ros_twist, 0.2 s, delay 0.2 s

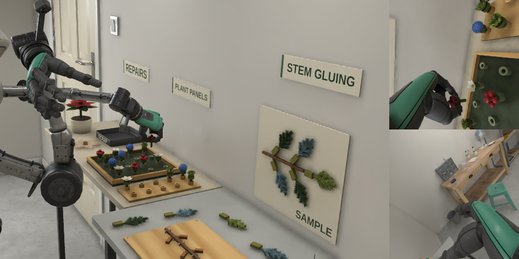R 358 -451 1224, 73 -58 -35, -65 -75 -10, 96, tips 15 -12 123, 21 106 124, 4 106 125, -13 107 122, -28 104 102. L 672 221 897, 15 57 -81, -97 26 0, 7, tips 15 -30 124, 16 -60 125, 6 -45 63, -10 -42 56, -22 -42 51. Base. Camera 271 -1342 1414, 32 90 -28, 94 -33 3

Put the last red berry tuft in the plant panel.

right_twist: {linear: {x: 0.000, y: 0.000, z: 0.000}, angular: {x: 0.00, y: 0.00, z: 0.00}}
right_gripper: {position: 0.096}
right_thumb: {thumb_x: 0.000, thumb_y: 0.000, thumb_z: 0.000}
right_index: {index_x: 0.000, index_y: 0.000, index_z: 0.000}
right_middle: {middle_x: 0.000, middle_y: 0.000, middle_z: 0.000}
right_ring: {ring_x: 0.000, ring_y: 0.000, ring_z: 0.000}
right_little: {little_x: 0.000, little_y: 0.000, little_z: 0.000}
left_twist: {linear: {x: 0.000, y: 0.023, z: -0.073}, angular: {x: 0.00, y: 0.00, z: 0.00}}
left_gripper: {position: 0.000}
left_thumb: {thumb_x: 0.000, thumb_y: 0.000, thumb_z: 0.000}
left_index: {index_x: 0.000, index_y: 0.000, index_z: 0.000}
left_middle: {middle_x: 0.000, middle_y: 0.000, middle_z: 0.000}
left_ring: {ring_x: 0.000, ring_y: 0.000, ring_z: 0.000}
left_little: {little_x: 0.000, little_y: 0.000, little_z: 0.000}
cmd_vel: {linear: {x: 0.000, y: 0.000}, angular: {z: 0.00}}
